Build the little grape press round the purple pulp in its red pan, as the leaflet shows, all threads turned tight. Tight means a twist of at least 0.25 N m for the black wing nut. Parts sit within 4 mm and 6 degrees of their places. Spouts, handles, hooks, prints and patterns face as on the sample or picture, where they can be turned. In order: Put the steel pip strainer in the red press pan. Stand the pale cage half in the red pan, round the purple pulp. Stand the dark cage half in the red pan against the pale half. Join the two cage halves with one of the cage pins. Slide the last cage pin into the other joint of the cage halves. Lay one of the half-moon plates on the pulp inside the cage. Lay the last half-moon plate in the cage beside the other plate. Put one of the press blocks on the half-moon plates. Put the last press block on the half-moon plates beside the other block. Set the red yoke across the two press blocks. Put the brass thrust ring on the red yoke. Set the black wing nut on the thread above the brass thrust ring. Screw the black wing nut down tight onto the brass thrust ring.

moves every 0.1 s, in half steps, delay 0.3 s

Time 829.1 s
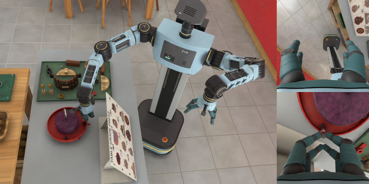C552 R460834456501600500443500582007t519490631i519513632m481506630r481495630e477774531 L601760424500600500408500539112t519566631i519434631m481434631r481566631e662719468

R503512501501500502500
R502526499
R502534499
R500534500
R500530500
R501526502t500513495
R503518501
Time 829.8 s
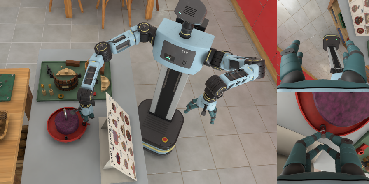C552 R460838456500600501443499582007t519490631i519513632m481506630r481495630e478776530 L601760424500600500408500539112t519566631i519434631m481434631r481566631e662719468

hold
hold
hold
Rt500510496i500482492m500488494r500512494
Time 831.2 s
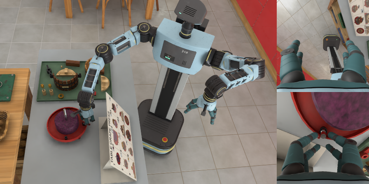C552 R460843456500600501443499582026t519480631i519521631m481517631r481484630e479777529 L601760424500600500408500539112t519566631i519434631m481434631r481566631e662719468

Rm500501500
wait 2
R501480504t500498500i500502500m500502500r500497500
R501460508500502500500m500502500
R498436530500516500500
R493422558500532500500
R488426591500552500500
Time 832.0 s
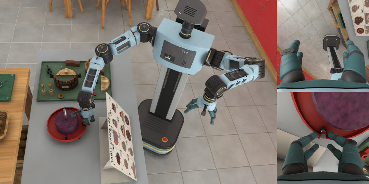C552 R460841456500600501443499582026t519479631i519521631m481521631r481480631e478776530 L601760424500600500408500539112t519566631i519434631m481434631r481566631e662719468

R484438616500566500500
R482454629500574500500
R481466636502578499500
R483472636502578499500
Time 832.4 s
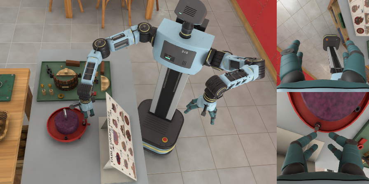C552 R459830465499600500458500591028t519478631i519522631m481522631r481478631e471773543 L601760424500600500408500539112t519566631i519434631m481434631r481566631e662720468

R483476636501578497500
R483478636501578497500
R483478636501578497500
R483478636502580499500
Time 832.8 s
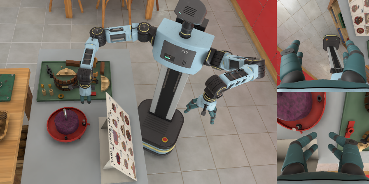C552 R456825483499600500494500600028t519478631i519522631m481522631r481478631e467770559 L601760424500600500408500539112t519566631i519434631m481434631r481566631e662720468

R483478636502580499500
R483480636502578499500
R483478636502578499500
R483480636502578499500e552456605
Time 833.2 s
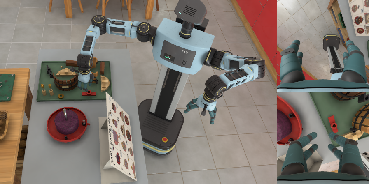C552 R453821507499600500541501591028t519478631i519522631m481522631r481478631e469763585 L601760424500600500408500539112t519566631i519434631m481434631r481566631e662720468

R483480636502580499500e558462598
R483484636501580497500e565464594
R484490633501578497500e566470583
R485504624502572499500
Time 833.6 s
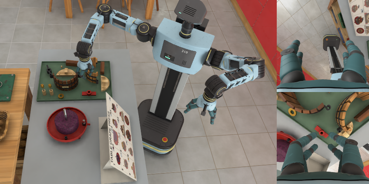C552 R450818528499600500575501566028t519478631i519522631m481522631r481478631e477755602 L601760424500600500408500539112t519566631i519434631m481434631r481566631e662720468

R486514611502564499500
R490524580500546500500
R495528551500530500500
R499522526
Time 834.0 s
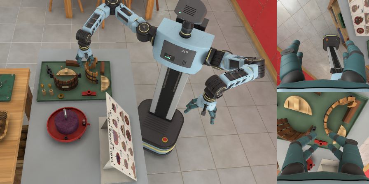C552 R447817546500600500594500534028t519478631i519522631m481522631r481478631e486751612 L601760424500600500408500539112t519566631i519434631m481434631r481566631e662719468

hold
hold
hold
hold
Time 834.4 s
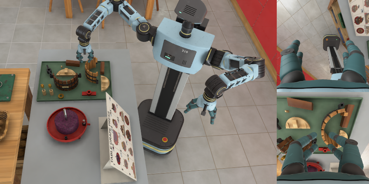C552 R446821557500600500599500513028t519478631i519522631m481522631r481478631e491749617 L601760424500600500408500539112t519566631i519434631m481434631r481566631e662719468

hold
hold
R503498497
hold
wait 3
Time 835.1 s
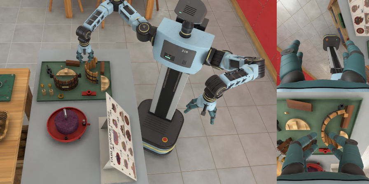C552 R446822557500600500599500513028t519478631i519522631m481522631r481478631e491749617 L601760424500600500408500539112t519566631i519434631m481434631r481566631e662719468

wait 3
R503510501
R504524501
R504548501
R504564501
R504568501e485512488
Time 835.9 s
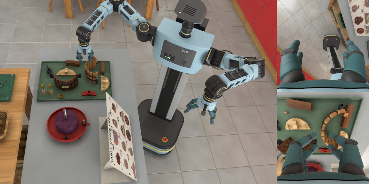C552 R446822557500600500599500513028t519478631i519522631m481522631r481478631e490749616 L601760424500600500408500539112t519566631i519434631m481434631r481566631e662719468

R504562501
R503548501
R503536501
hold
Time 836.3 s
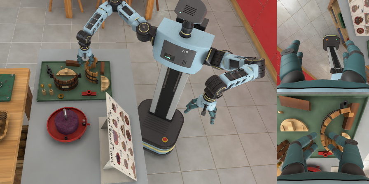C552 R446831557501600500599499513028t519478631i519522631m481522631r481478631e489750615 L601760424500600500408500539112t519566631i519434631m481434631r481566631e662719468

hold
R503502501
hold
hold
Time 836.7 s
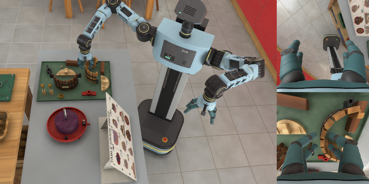C552 R446838557500600500599500513028t519478631i519522631m481522631r481478631e487751613 L601760424500600500408500539112t519566631i519434631m481434631r481566631e662719468

hold
Rt500506500i500495500m500495500r500505500
hold
Rt500506500i500495500m500495500
Rt500506500i500495500m500495500r500504500
Rt500506500i500495500m500495500r500504500
